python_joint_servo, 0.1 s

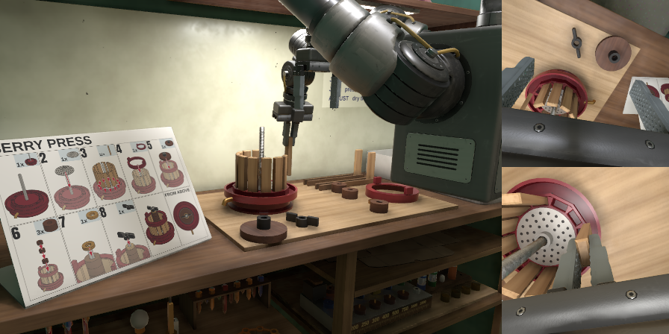R joints 117 -9 -117 75 -71 20 13, 590 5 1005, 23 -9 -97, -34 -94 1, 11. L joints 133 24 -91 128 -76 41 -160, 362 135 1132, 0 0 -100, 0 100 0, 110. Torso joints 692. Base. Camera -278 831 1169, 77 -60 -20, -61 -79 2
right.servo_j([2.039, -0.159, -2.035, 1.307, -1.233, 0.348, 0.220])
right.gripper.move(0.011)
left.servo_j([2.320, 0.411, -1.591, 2.238, -1.325, 0.707, -2.800])
left.gripper.move(0.110)
torso.move(0.692)
base.move(0.000, 0.000, 0.000)

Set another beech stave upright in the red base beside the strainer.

right.servo_j([2.007, -0.227, -2.040, 1.229, -1.264, 0.358, 0.317])
right.gripper.move(0.000)
left.servo_j([2.320, 0.409, -1.592, 2.236, -1.325, 0.707, -2.800])
